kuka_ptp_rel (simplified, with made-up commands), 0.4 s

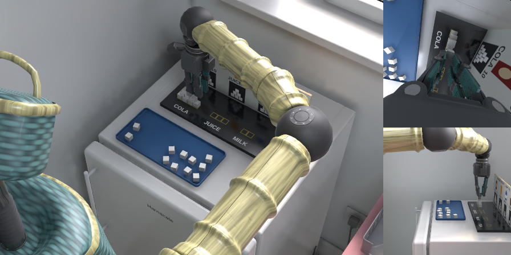R joints 96 7 79 76 98 82 -22, 808 168 944, 0 0 -100, 100 -1 0, 16. Torso joints 646. Base. Camera -217 -559 2236, 53 38 -76, 59 -81 0

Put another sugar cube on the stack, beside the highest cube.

PTP_REL {A1 -0.59, A2 -0.19, A3 -0.44, A4 -0.06, A5 -0.42, A6 -0.66, A7 0.15}
GRIP(13.2)
